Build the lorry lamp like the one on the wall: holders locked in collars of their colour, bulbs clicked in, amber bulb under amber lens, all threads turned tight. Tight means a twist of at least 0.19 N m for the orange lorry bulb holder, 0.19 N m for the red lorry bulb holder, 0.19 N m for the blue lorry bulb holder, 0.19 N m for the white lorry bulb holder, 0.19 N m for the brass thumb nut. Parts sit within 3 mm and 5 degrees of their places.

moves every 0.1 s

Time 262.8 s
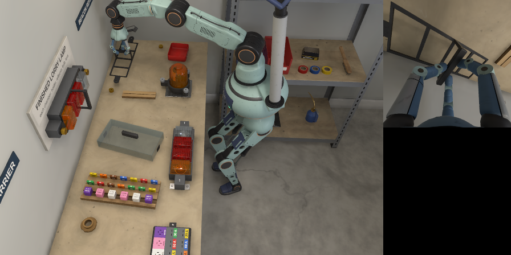C550 R406803643500600499483499402028t500492646i523517647m478517647e486727616

R516485450499499500500
R519488449499498500500
R521489450498498500500
R522490450
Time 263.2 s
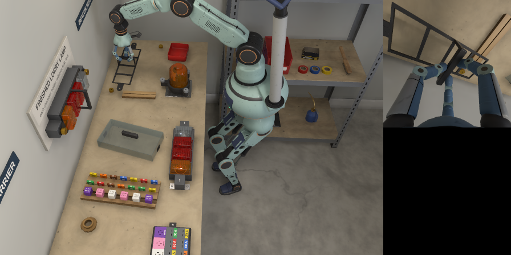C550 R415798621499600498485498401028t500492646i523517647m478517647e493706603

R522491449498499500500
R522491450
R523492450498499499500
R524492450498499499500
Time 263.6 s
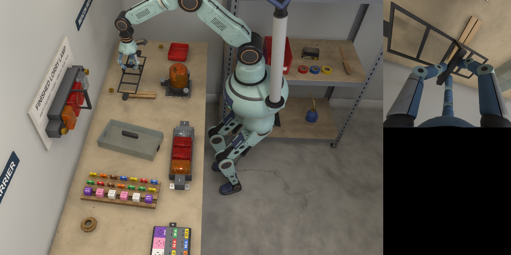C550 R425795600499600496486496401028t500492646i523517647m478517647e501694593

R524493450498498500500
R524493450
R524493451498499500500
R524494451498499500500
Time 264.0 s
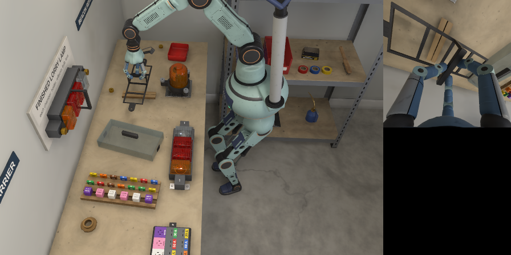C550 R435792578498600494488494401028t500492646i523517647m478517647e510685584

R524494452498498499500
R524495452
R525495451498499500500
R525495451498499500500
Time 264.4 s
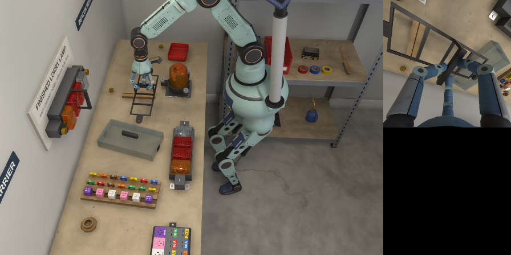C550 R446789557499600492490492401028t500492646i523517647m478518647e517680577

R525496452498499500500
R525497451498498500500
R525497452
R526497452498499499500
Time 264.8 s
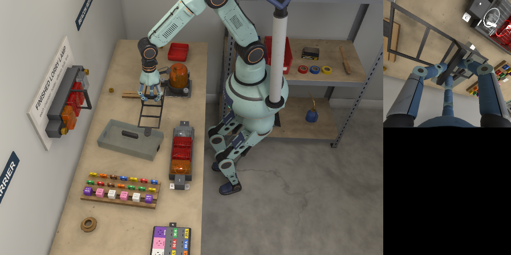C550 R457788535499600491492491401028t500492646i523517647m478518647e523677571

R527498451498499500500
R527499452498499500500
R527500452498498500500
R527501453
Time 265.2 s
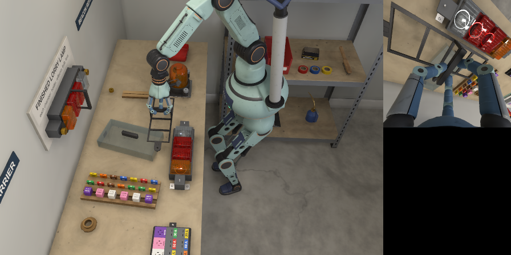C550 R467788517499599489494489401028t500492646i523517647m478518647e527676564

R528503453
R528506453
R528510456499500499500
R528514460
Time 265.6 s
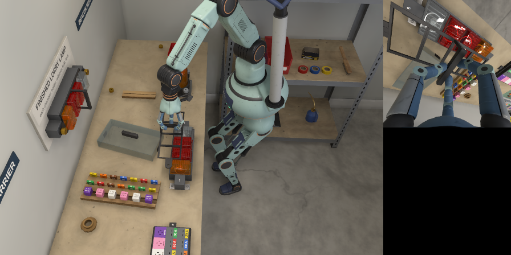C550 R480791497499599489494489401028t500492646i523517647m477518647e529678556

R521516473
R513516486
R505510495499500500500
hold
